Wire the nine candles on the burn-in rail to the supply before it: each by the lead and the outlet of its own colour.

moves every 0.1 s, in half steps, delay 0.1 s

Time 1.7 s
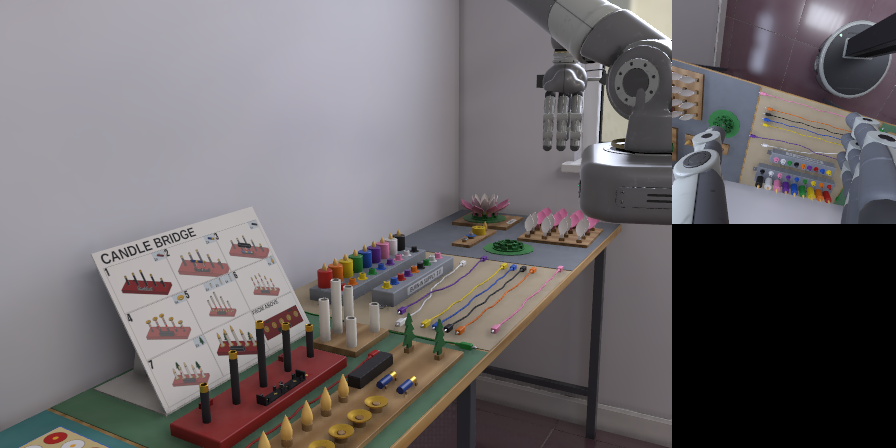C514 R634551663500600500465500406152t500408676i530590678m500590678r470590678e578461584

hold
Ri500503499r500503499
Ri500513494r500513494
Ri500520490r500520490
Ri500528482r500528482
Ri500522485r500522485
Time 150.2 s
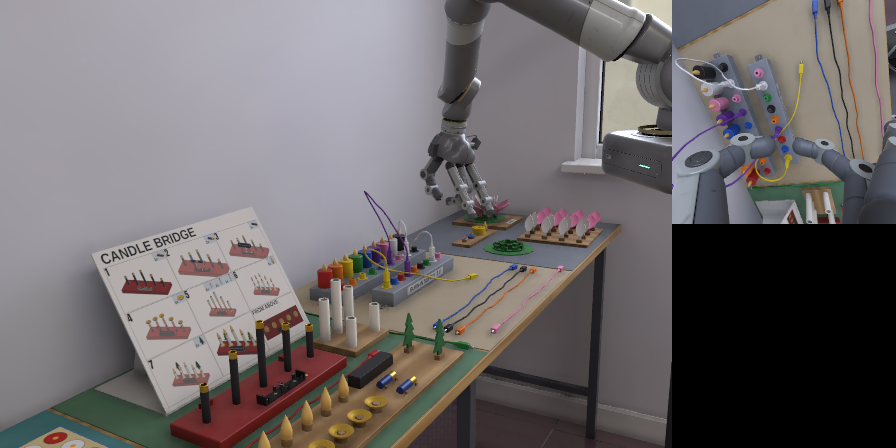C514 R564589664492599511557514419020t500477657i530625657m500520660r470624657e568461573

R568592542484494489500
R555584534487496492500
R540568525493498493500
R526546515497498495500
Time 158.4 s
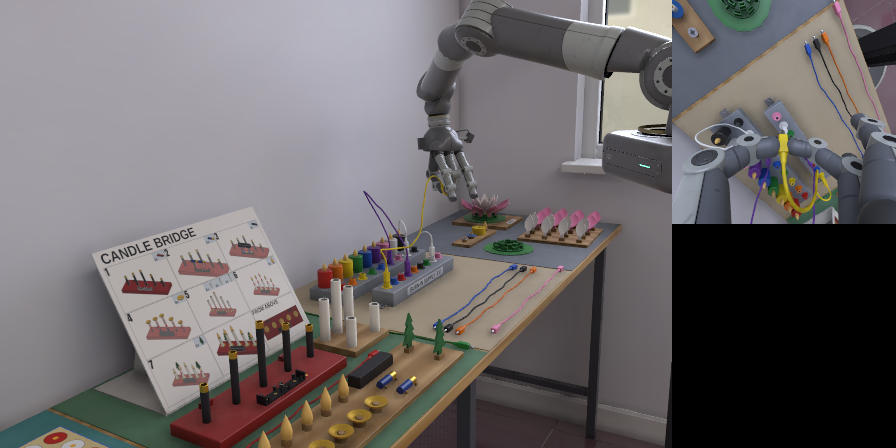C514 R566587698504599488529487405005t500484657i530595676m500512659r470595676e575486615

R396494432499532520500
R398500434501530518500
R400500434503530519500
R400500432503530519500
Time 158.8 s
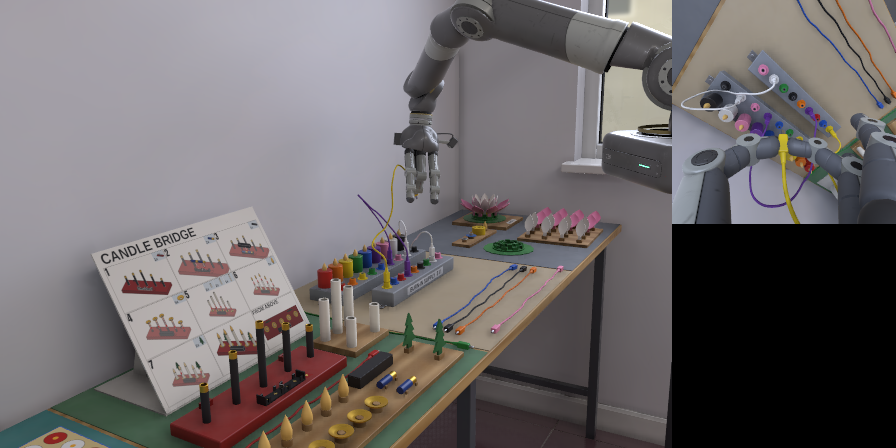C514 R543586683487599489506490401005t500484657i530595676m500512659r470595676e571478604

R400500432503528519500
R400502434505528519500
R403512437507530519500
R411530440507528517500
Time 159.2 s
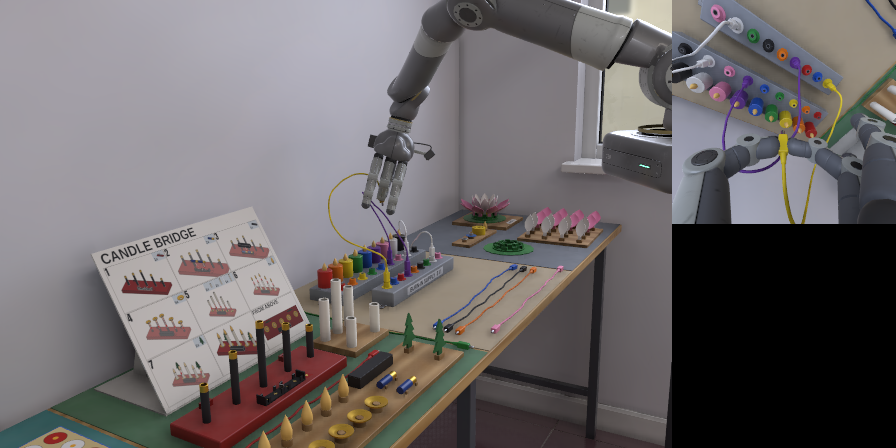C514 R520586669471596498485493401005t500484657i530595676m500512659r470595676e566473589

R442562460506518511500
R472592483
R490608496e477572514
R498608502
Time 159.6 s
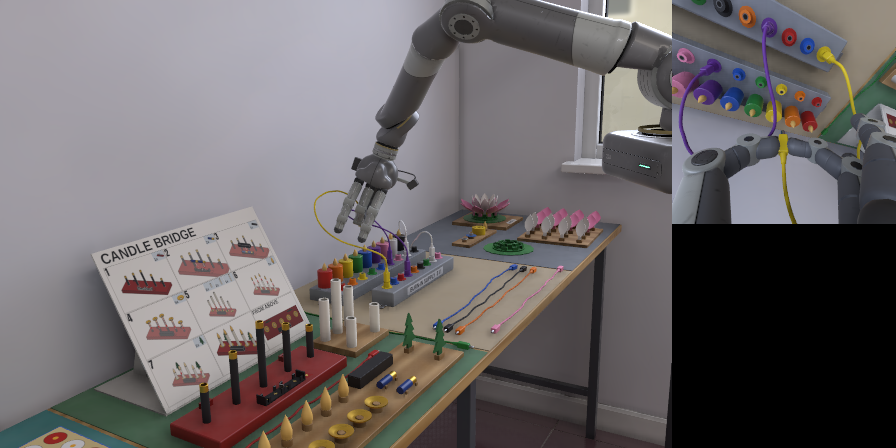C514 R509602661465594504474495404005t500484657i530595676m500512659r470595676e561479581

R502594500
R504576501
R504554501
R504532503
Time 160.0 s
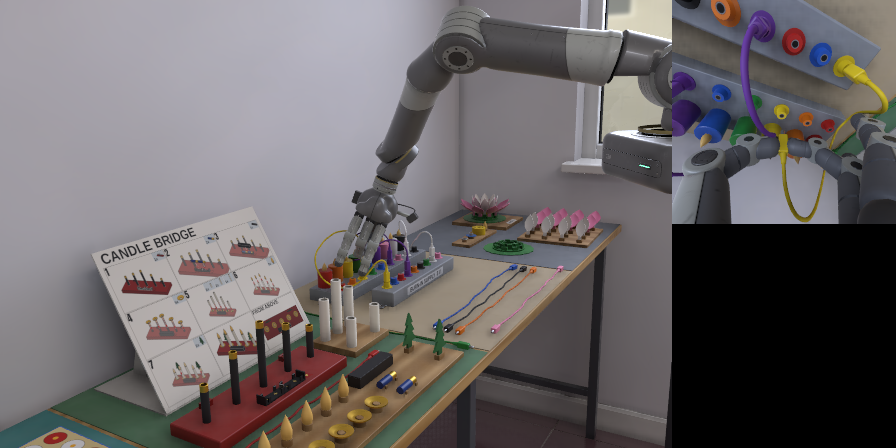C514 R509621661465594504474495404005t500484657i530595676m500512659r470595676e558493585

R500514500
hold
hold
hold
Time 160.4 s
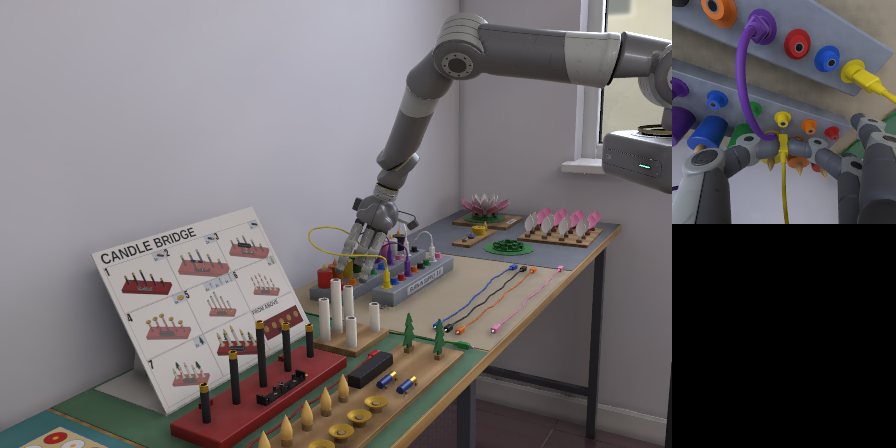C514 R509624661465594504474495403005t500484657i530595676m500512659r470595676e558496587

hold
hold
hold
hold
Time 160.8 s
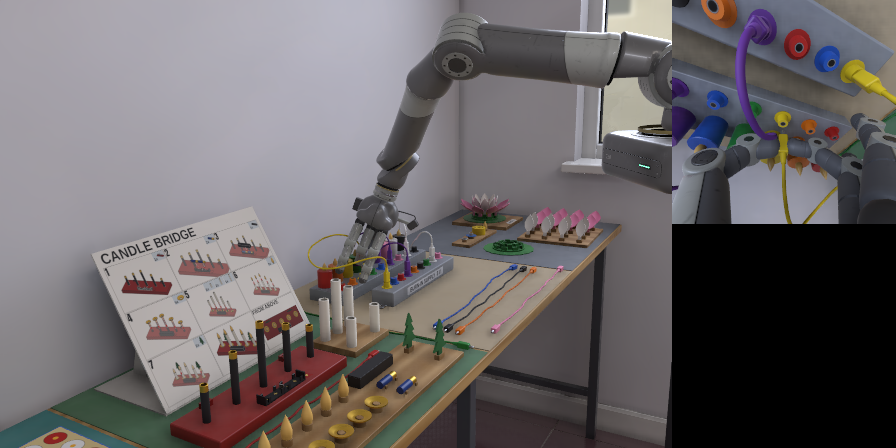C514 R509624661465594504474495403005t500484657i530595676m500512659r470595676e558496587

hold
hold
hold
hold
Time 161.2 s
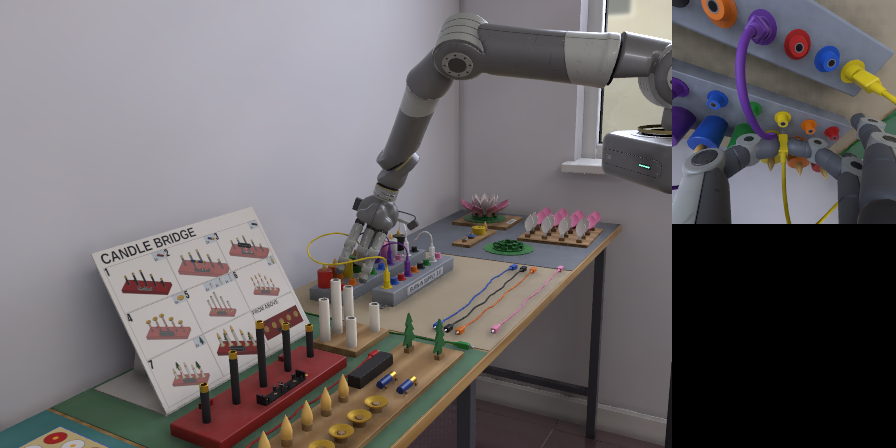C514 R509624661465594504474495403005t500484657i530595676m500512659r470595676e558496587

hold
hold
hold
hold
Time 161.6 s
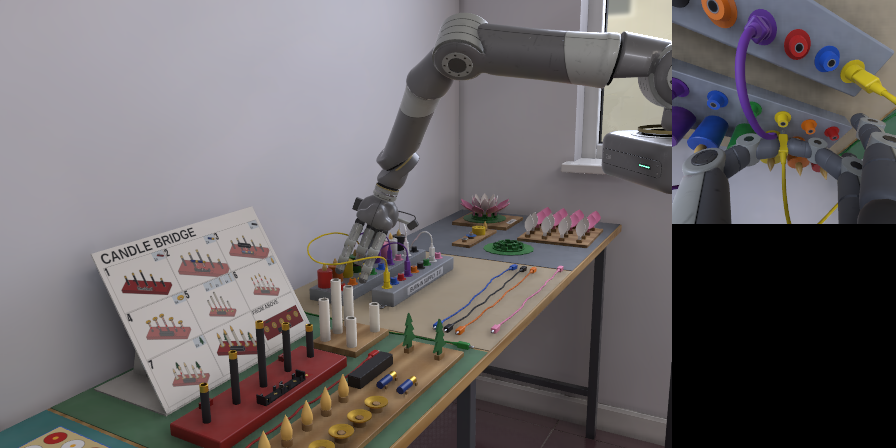C514 R509624661465594504474495403005t500484657i530595676m500512659r470595676e558496587

hold
R502504498501500504500
R502510498501500506500
R502510498501500506500
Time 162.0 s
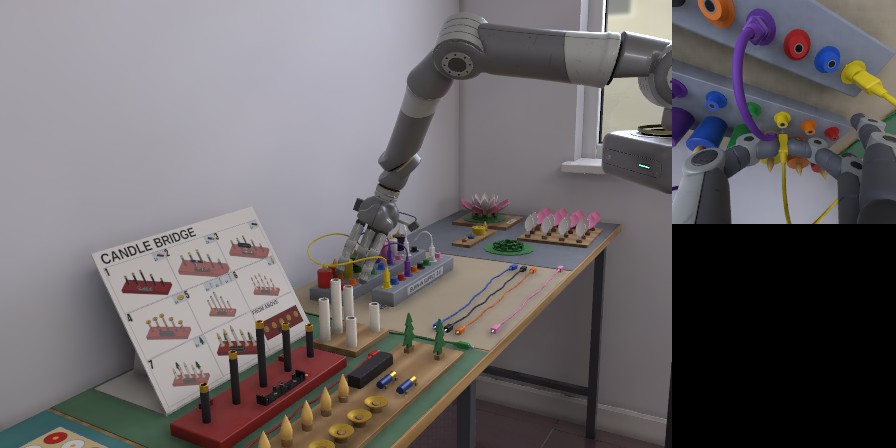C514 R509625661463593505474495403005t500484657i530595676m500512659r470595676e558496587

R502510500501500504500
R500510500
R500510500
R500510500
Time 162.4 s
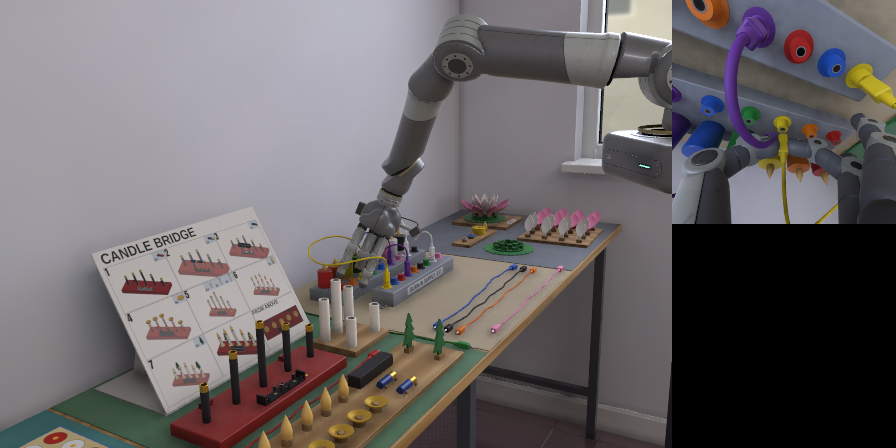C514 R509627661461592505475495403005t500484657i530595676m500512659r470595676e558497588

R500512498
R500514500
R500516500
R500520500
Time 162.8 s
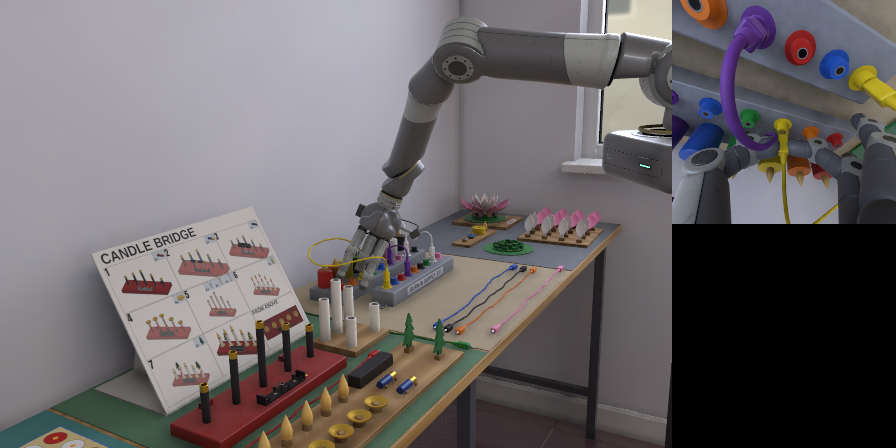C514 R509628661461592505475495403006t500484657i530595676m500513659r470595676e558498588

R500522498
R500524498
R500524498
R500522498
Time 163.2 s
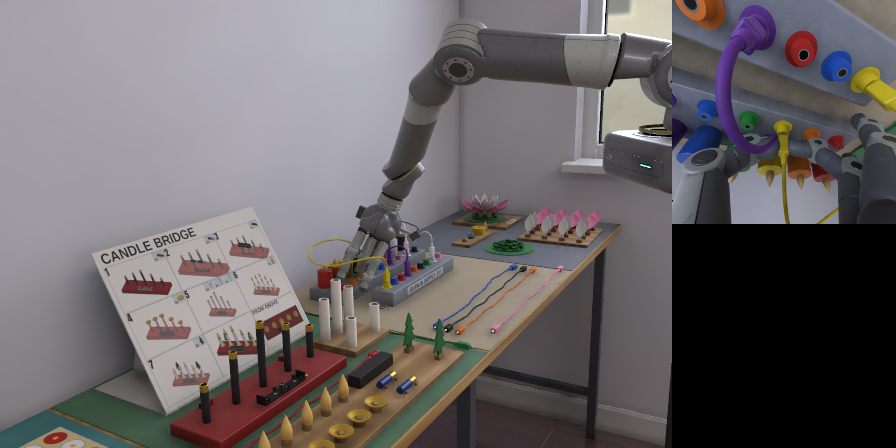C514 R509629661461592505475495403006t500484657i530595676m500513659r470595676e558499588

hold
hold
R500518498
R500522498
R500524498
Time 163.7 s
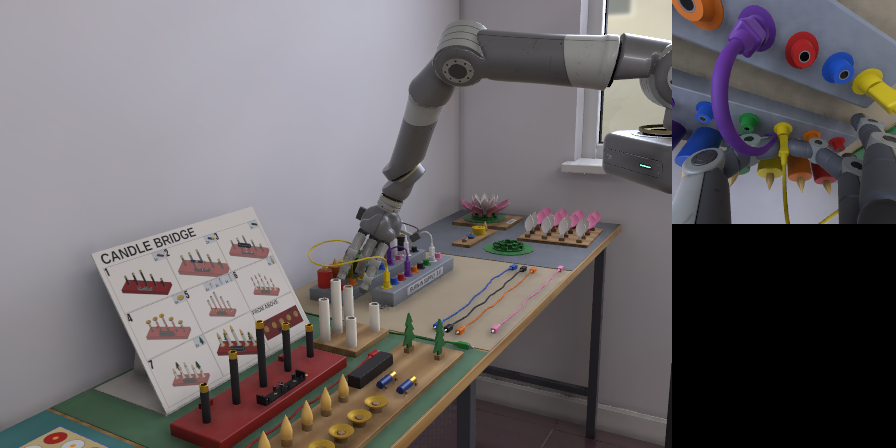C514 R509630661461592506475495403006t500484656i530595676m500513659r470595676e558499589

R500526498
hold
R500526498
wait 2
R500514498t500516491i500502499m500472483r500502499
R500502500t500508496i500513493m500484492r500513493
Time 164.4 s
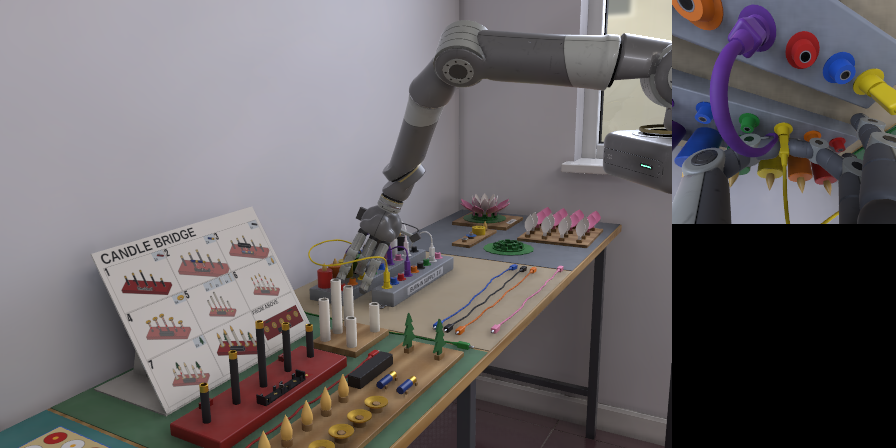C514 R509630661460592506475495403006t500484656i530595676m500513658r470595676e558500589

R500502500t500497501i500525485m500501500r500521488
R500502500t500493502i500521487m500507502r500523486
Rt500493502i500516489m500508502r500519487
Rt500494502i500509492m500508502
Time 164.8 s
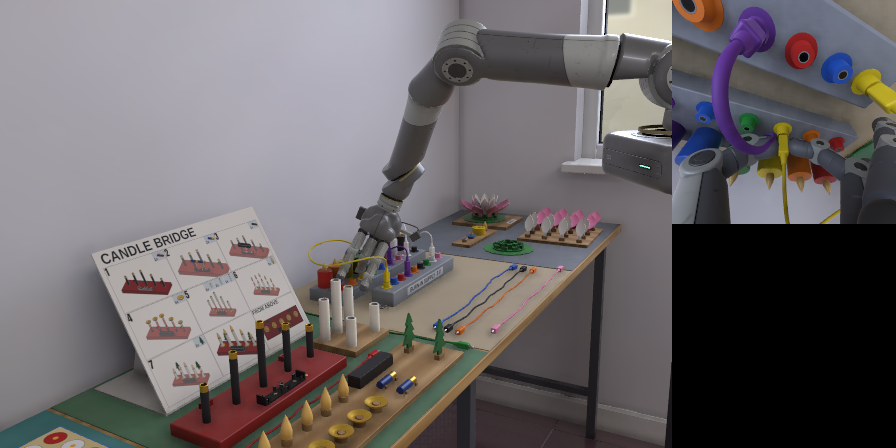C514 R509630661461592505475495403012t500481657i530617663m500516659r470617663e558499589

Ri500506495m500503500
Rt500499500
R502490500i500504496m500499500r500503497
R504472501t500501500i500502498m500499500
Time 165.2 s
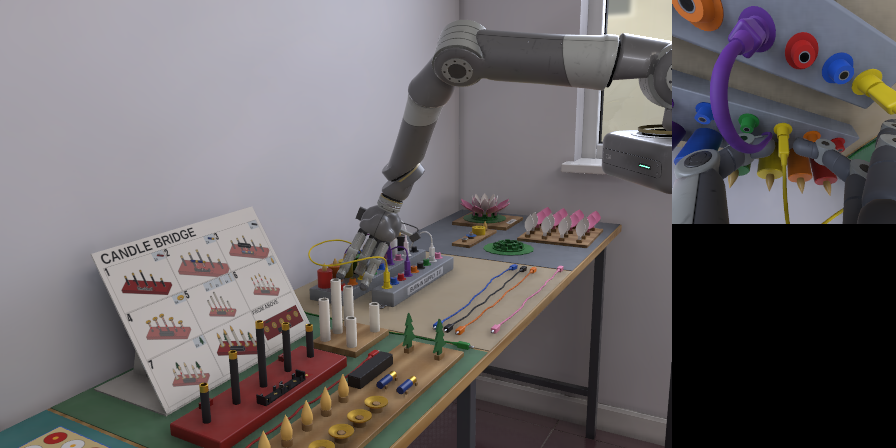C514 R509630661461592505475495403021t500477658i530623658m500521660r470623659e558499589

R508448499504500499500t500501500
R515426496511500494500i500503497
R513420496521500485500i500503497
R507430497537502476500e490460401
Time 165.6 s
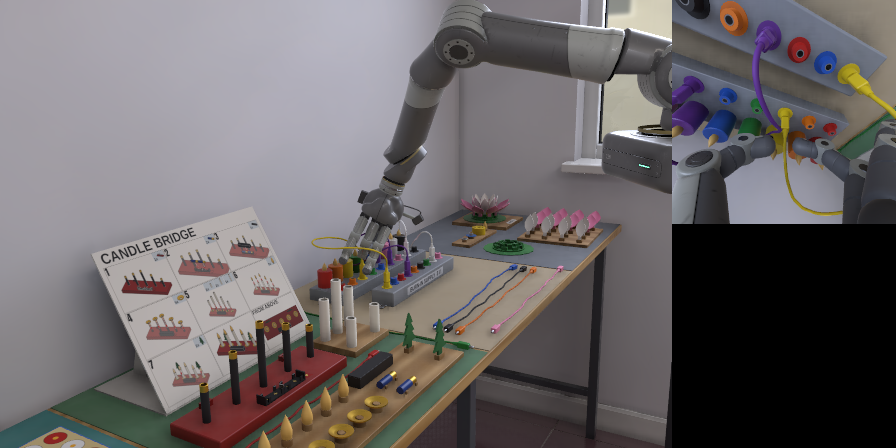C514 R512617662464593511474502403020t500478658i530622659m500520660r470623659e558490584

R503438496548504470500e487488376
R502438498550504468500
R502438498552506468500
R502422500545506475500
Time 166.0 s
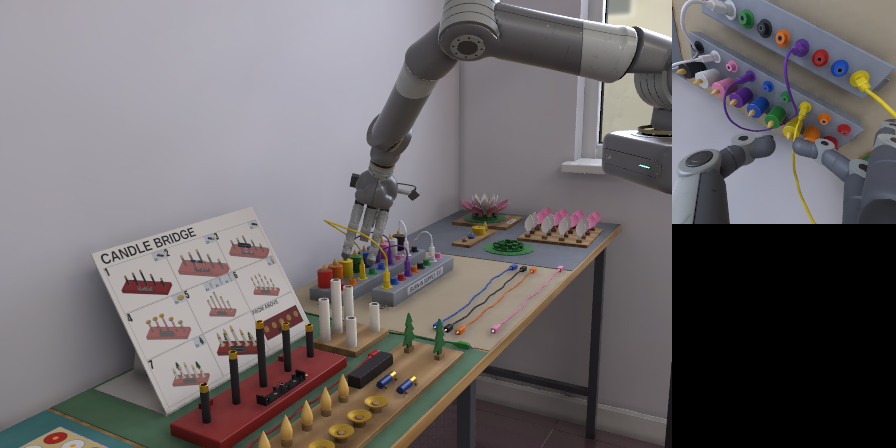C514 R513603662484589542477538411020t500478658i530622659m500520660r470623659e556487559

R504398501531506485500
R525388508514502490500e517460458
R550394517499494494500e524408500
R573426525489486496500
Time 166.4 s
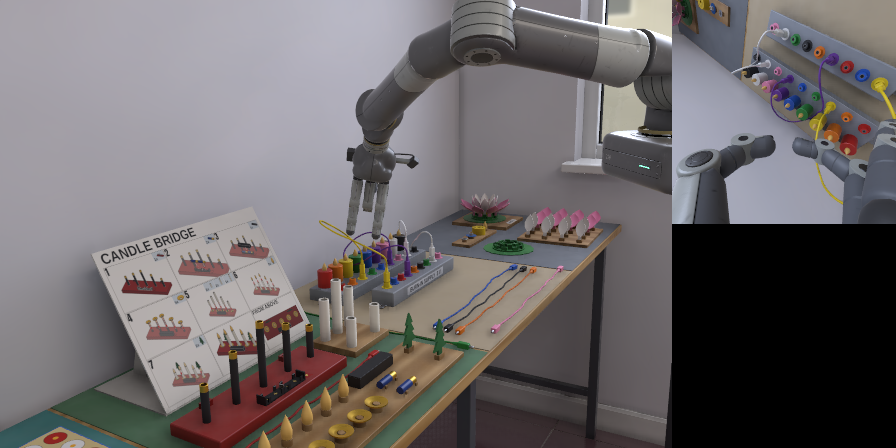C514 R517581663494581558480556419020t500478658i530622659m500520660r470623659e557490539

R592474530482480497500
R604508534478476496500
R611522537475472494500
R616528536475470492500
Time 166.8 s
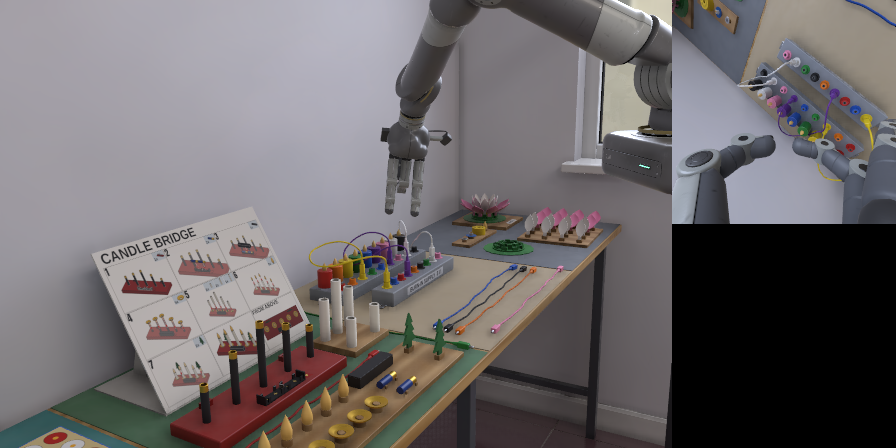C514 R538576669488589544496544410020t500478658i530622659m500520660r470623659e565465553

R618532536475470490500
R616534536476470488500
R616534536476470486500
R616536536478470484500
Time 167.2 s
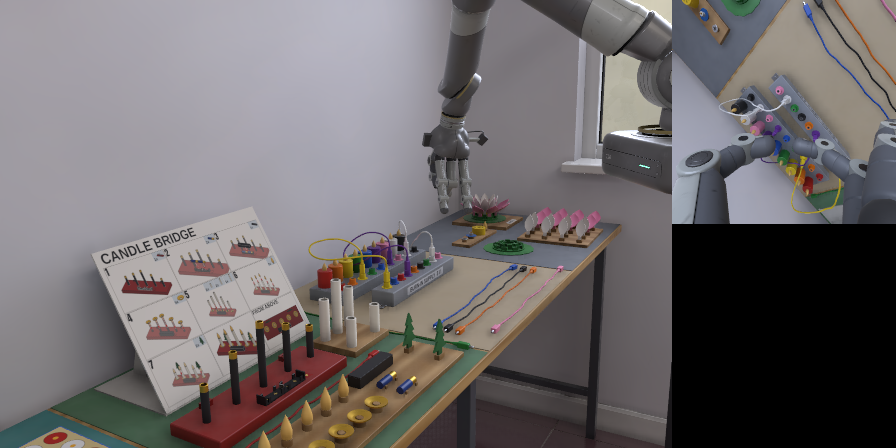C514 R564583677488596524520526406020t500478658i530622659m500520660r470623659e573456579

R614544536479468482500
R608554535479468482500
R604564534480466484500
R598574531482466487500
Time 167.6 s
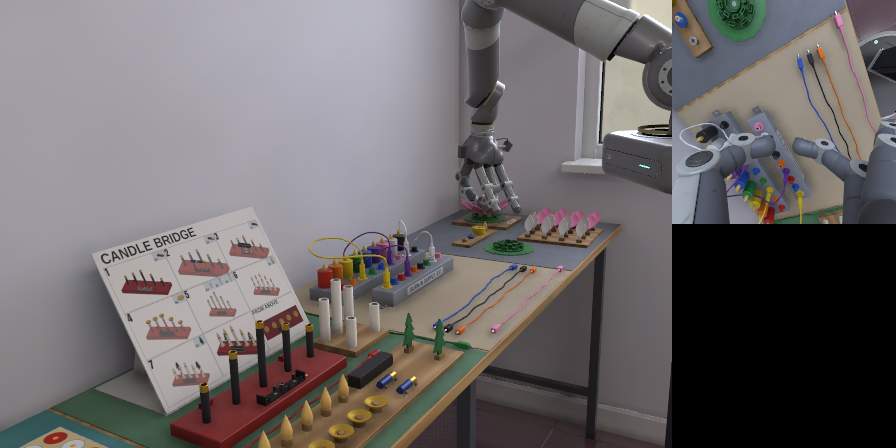C514 R589594684497600506546507411020t500478658i530622659m500520660r470623659e577463601

R591584528482466489500
R579590524484470489500
R564596519491480490500
R545598512497490495500
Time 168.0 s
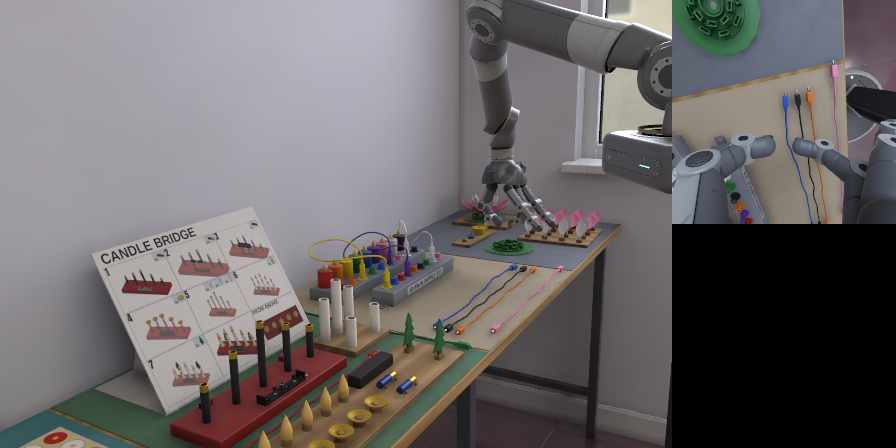C514 R608613690506600493566491425020t500478658i530622659m500520660r470622659e582479620

R527592507
R515580505
R506556501
R500532500
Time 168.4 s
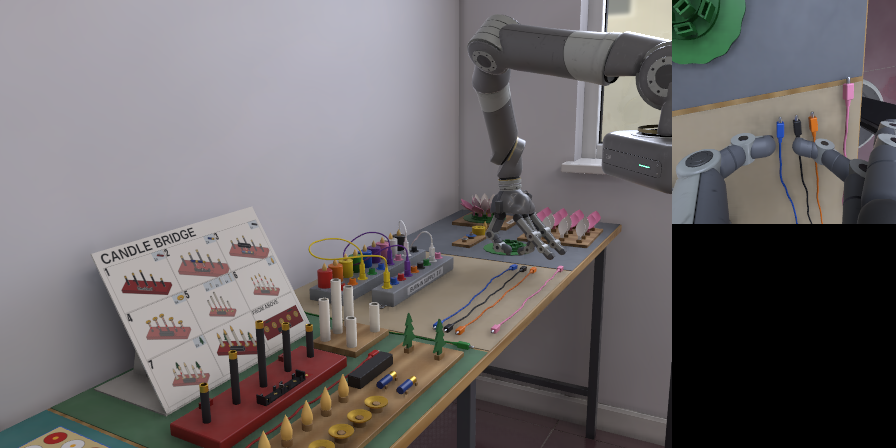C514 R614633691507599491568489427020t500478658i530622659m500520660r470622659e585495629

R498512500
hold
R500498500
hold
hold
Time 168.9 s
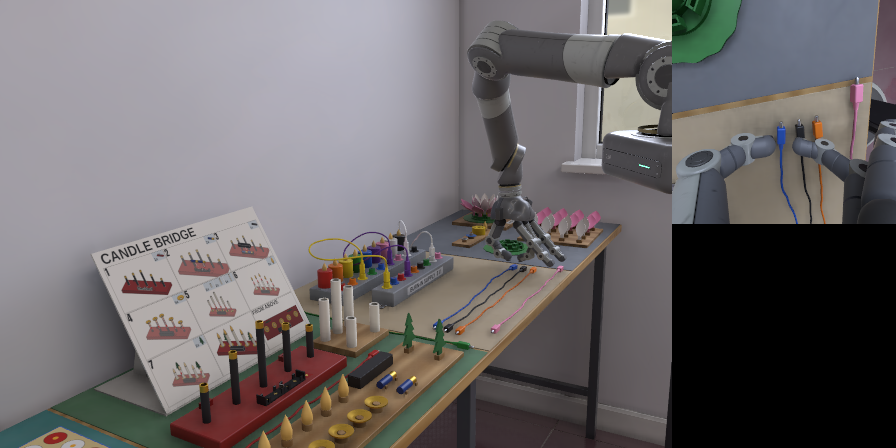C514 R614635691507599492568490427020t500478658i530622659m500520660r470622659e585498630

R500512500500494500500t500505500i500503497m500495500r500502498
R498524500500490500500
R498520500500492500500m500495500
R500510500t500504500i500503497m500495500
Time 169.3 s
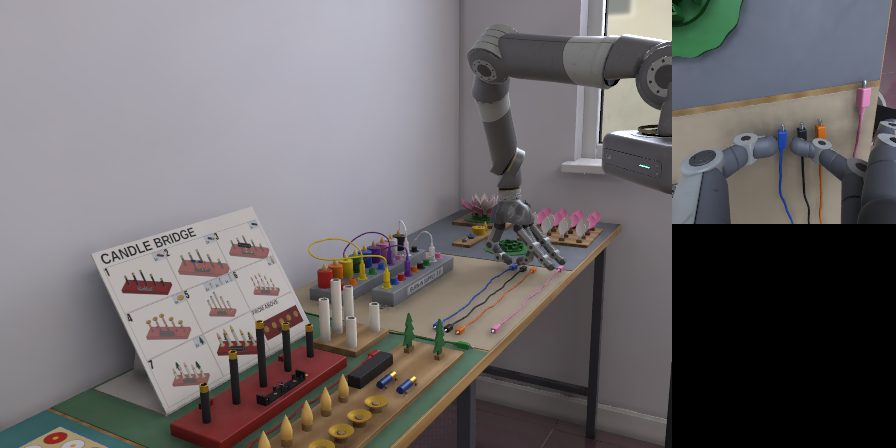C514 R614639691507599492571490430012t500481658i530622660m500517660r470622660e585500630

R500504498t500503500m500495500
R500502500t500503500m500495500
Rt500499500m500495500
R498500502t500500499m500499499
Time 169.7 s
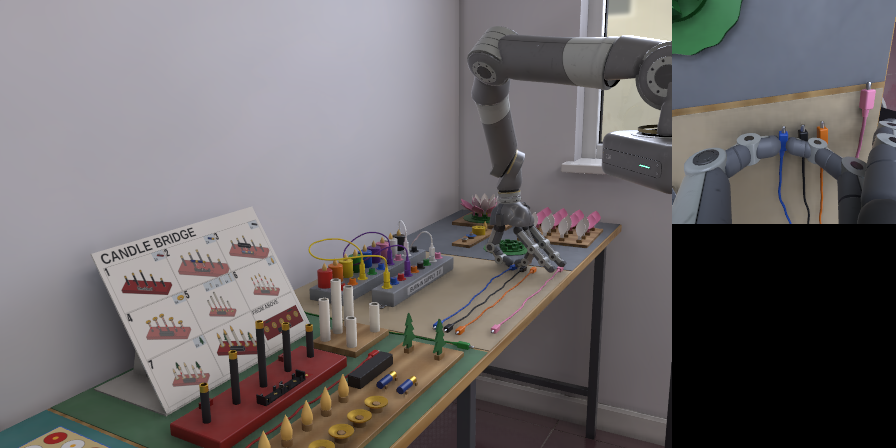C514 R614639691507599493571490431005t500484658i530621660m500512660r470621660e585501631

R493492507499500496500t500502498i500502498m500496497r500502498
R485486514497500495500i500499501m500496497r500499501
R479492519500500500500t500504498i500497502m500495497r500496503
R478504521505500507500i500495504m500494497r500494504
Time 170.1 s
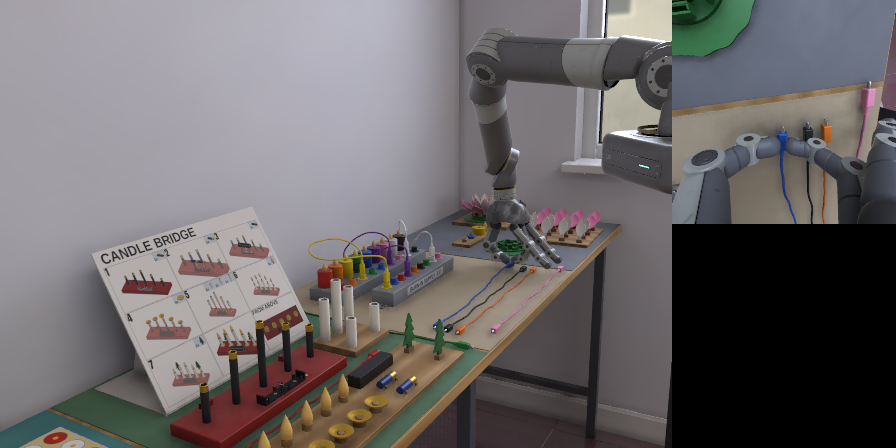C514 R611638694509599492571488431005t500483658i530619662m500511660r470620661e584502630

R485510516509500510500t500505498i500494505m500493497r500493505
R492508509509500510500t500505497i500492506r500492506
R498504502507500507500i500493505m500492496r500492505
R500502500504500503500t500505497r500492505
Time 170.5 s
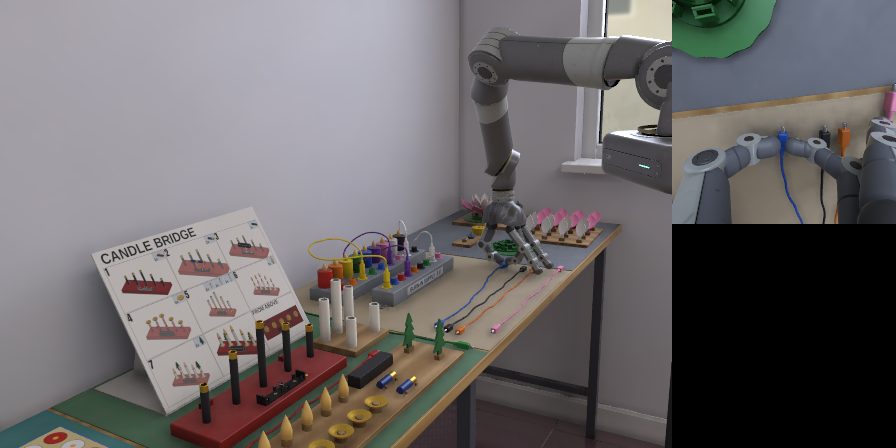C514 R609639696503600497572496431005t500484658i530611668m500512660r470612667e586501631

Ri500499500r500492505
Rr500492505
Rt500504498i500502499m500494497r500494503
R500504500t500501499i500502499m500498499r500501499
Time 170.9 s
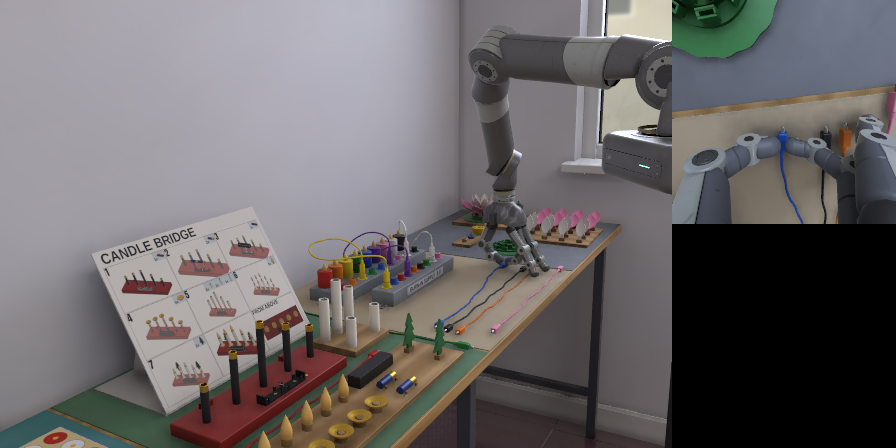C514 R609639696502600498572497431005t500484658i530604673m500512660r470603673e586501631

R500508500t500499500m500501500r500503498
R500510500t500497500m500502500r500505497
Rt500496500m500504500
R500508498t500495501m500504501r500502499
